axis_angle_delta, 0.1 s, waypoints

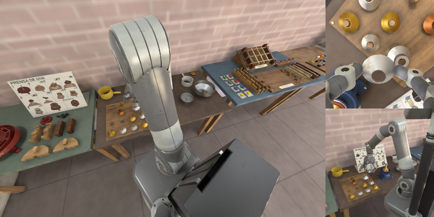R 510 -85 169, 3 1 -100, 95 32 4, 50, tips 0 -40 176, 30 95 176, 0 34 178, -30 95 176. Base. Camera -4 108 792, 45 -39 -80, -65 -76 0

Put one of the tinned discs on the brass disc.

position: -2.0 -7.0 2.1; rotation: 0.03 0.19 -0.98 0.7; gripper: 3.6; thumb: 0.0 0.5 -0.1; index: 0.0 -0.1 0.0; middle: 0.0 -0.8 -0.2; ring: 0.0 0.1 0.0
base: -0.1 0.0 0.0
